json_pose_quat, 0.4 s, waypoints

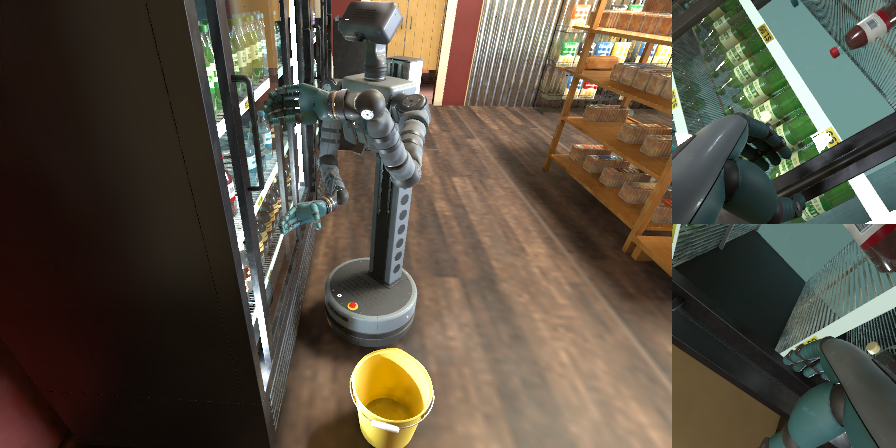R 471 121 822, 71 70 -8, 70 -72 0, 96, tips 15 -9 124, 21 102 125, 4 103 126, -12 102 122, -28 102 104. L 559 169 1173, 91 -39 -12, 39 92 0, 40, tips 15 -19 125, 21 -74 125, 4 -75 125, -12 -75 122, -27 -77 109. Camera 990 876 1411, -55 -63 -54, -75 66 0
{"right": {"position": [0.471, 0.121, 0.822], "rotation": [0.255, -0.681, -0.278, -0.628], "gripper": 0.096, "thumb": [0.015, -0.009, 0.124], "index": [0.021, 0.102, 0.125], "middle": [0.004, 0.103, 0.126], "ring": [-0.012, 0.102, 0.122], "little": [-0.028, 0.102, 0.104]}, "left": {"position": [0.559, 0.169, 1.173], "rotation": [0.648, 0.148, 0.735, -0.133], "gripper": 0.040, "thumb": [0.015, -0.019, 0.125], "index": [0.021, -0.074, 0.125], "middle": [0.004, -0.075, 0.125], "ring": [-0.012, -0.075, 0.122], "little": [-0.027, -0.077, 0.109]}}

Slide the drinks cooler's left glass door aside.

{"right": {"position": [0.471, 0.120, 0.823], "thumb": [0.015, -0.008, 0.125], "index": [0.021, 0.103, 0.125], "middle": [0.004, 0.103, 0.125], "little": [-0.027, 0.101, 0.104]}, "left": {"position": [0.581, 0.160, 1.171], "thumb": [0.015, -0.019, 0.124], "little": [-0.027, -0.076, 0.109]}}
